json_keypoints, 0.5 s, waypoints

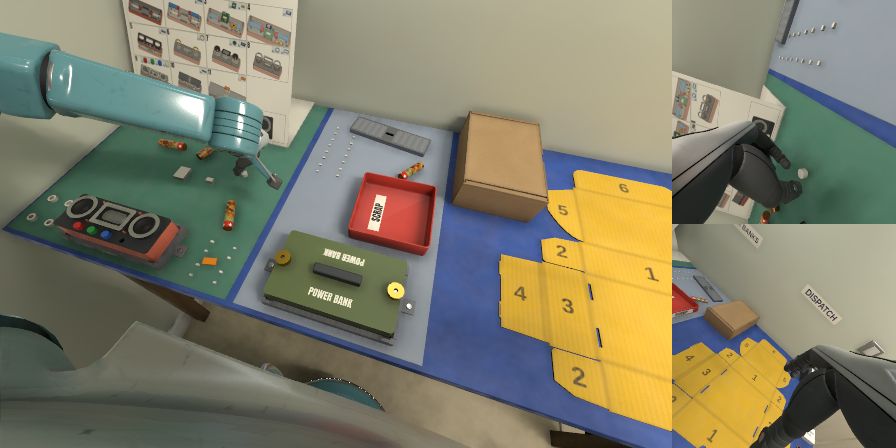R 314 -453 313, 0 0 -100, 100 0 0, 96, tips 15 -12 123, 21 106 124, 4 106 125. L 509 348 32, -9 53 -85, -100 -3 9, 11, tips 15 -28 124, 15 -65 125, 7 -43 75. Base. Head 18 57. Camera 158 22 469, 52 17 -84, 31 -95 0
{"right": {"points": [314.7, -453.2, 432.6, 256.5, -452.8, 312.7, 372.5, -453.0, 312.5], "thumb": [15.0, -12.0, 123.1], "index": [21.2, 105.6, 124.3], "middle": [4.0, 106.3, 125.3]}, "left": {"points": [520.0, 284.8, 133.9, 494.0, 347.4, 33.7, 524.6, 348.4, 31.1], "thumb": [15.2, -28.3, 124.4], "index": [15.4, -64.8, 125.2], "middle": [6.6, -43.2, 74.8]}, "base": [0.0, 0.0, 0.000], "head": [0.315, 0.994]}

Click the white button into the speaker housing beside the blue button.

{"right": {"points": [314.6, -453.2, 432.6, 256.4, -452.9, 312.7, 372.4, -453.0, 312.5]}, "left": {"points": [510.4, 343.8, 158.6, 491.5, 359.8, 40.2, 519.9, 349.1, 38.1], "thumb": [15.0, -28.2, 124.5], "index": [15.2, -64.8, 125.3]}}
